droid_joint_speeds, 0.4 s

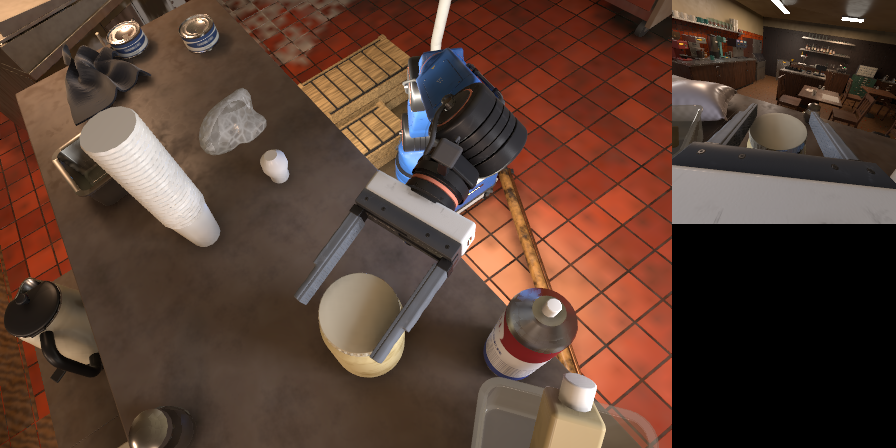R joints 34 26 33 -49 55 41, 915 -714 1337, 29 -94 -17, -96 -29 1, 98. Camera 1064 -730 1791, -48 15 -86, 54 82 -16

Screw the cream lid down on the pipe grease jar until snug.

[0.00, -0.04, -0.01, 0.01, -0.05, -0.02, 0.04]
